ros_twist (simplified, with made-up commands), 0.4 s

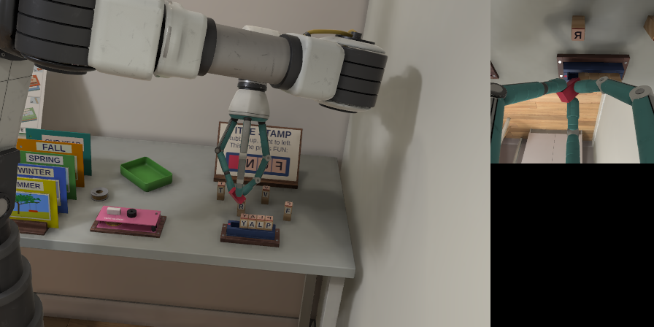R 438 -214 770, -38 -18 -91, 4 -98 18, 13, tips 0 -14 199, 8 5 198, -13 8 199. Base. Camera -390 -747 1358, 75 47 -47, 56 -82 7

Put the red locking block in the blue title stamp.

twist: {linear: {x: -0.020, y: 0.092, z: -0.116}, angular: {x: 0.94, y: 0.53, z: 0.75}}
gripper: {position: 0.000}
thumb: {thumb_x: 0.000, thumb_y: 0.000, thumb_z: 0.000}
index: {index_x: 0.000, index_y: 0.000, index_z: 0.000}
middle: {middle_x: 0.000, middle_y: 0.000, middle_z: 0.000}
cmd_vel: {linear: {x: 0.000, y: 0.000}, angular: {z: 0.000}}
